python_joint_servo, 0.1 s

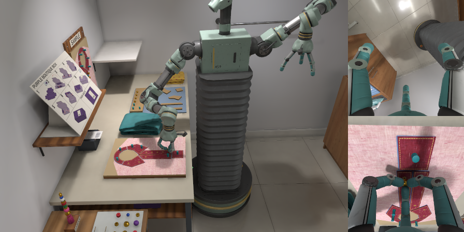R joints 13 44 -24 111 88 -129 109, 380 -354 44, 1 -9 -100, 85 -52 5, 9, tips 0 -14 131, 9 6 132, -12 5 132. L joints -4 127 24 125 -80 99 -78, 308 331 481, 0 0 -100, 0 -100 0, 142, tips 0 82 147, 71 -41 147, -71 -41 147. Torso joints 481. Base. Camera 1600 -279 1073, -84 -2 -55, 1 100 -5
right.servo_j([0.232, 0.769, -0.418, 1.931, 1.542, -2.254, 1.901])
right.gripper.move(0.009)
right.move_thumb(0.000, -0.014, 0.131)
right.move_index(0.009, 0.006, 0.132)
right.move_middle(-0.012, 0.005, 0.132)
left.servo_j([-0.069, 2.221, 0.426, 2.185, -1.390, 1.729, -1.368])
left.gripper.move(0.142)
left.move_thumb(0.000, 0.082, 0.147)
left.move_index(0.071, -0.041, 0.147)
left.move_middle(-0.071, -0.041, 0.147)
torso.move(0.481)
base.move(0.000, 0.000, 0.000)

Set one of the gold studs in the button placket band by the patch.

right.servo_j([0.224, 0.761, -0.414, 1.920, 1.523, -2.241, 1.882])
right.gripper.move(0.000)
right.move_thumb(0.000, -0.012, 0.130)
right.move_index(0.006, 0.003, 0.129)
right.move_middle(-0.008, 0.004, 0.130)
left.servo_j([-0.069, 2.222, 0.427, 2.185, -1.389, 1.729, -1.368])
